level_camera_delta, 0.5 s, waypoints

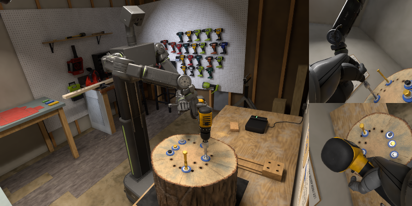R 212 418 779, 88 40 -26, -45 88 -18, 7, tips 28 26 94, 20 55 85, 4 36 75, -8 29 69, -25 42 67. L 93 468 900, -4 57 -82, 4 82 57, 0, tips 29 -55 86, 17 -35 54, 5 -34 54, -8 -32 49, -18 -32 45. Base. Camera 1566, -5 38 92, 99 12 0

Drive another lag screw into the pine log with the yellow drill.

R495511497503503499493t498545477i494483458m500501467r499507468l507493470 L503516498501501502500t500500500i500500500m500500500r500500500l500501500 B500500500
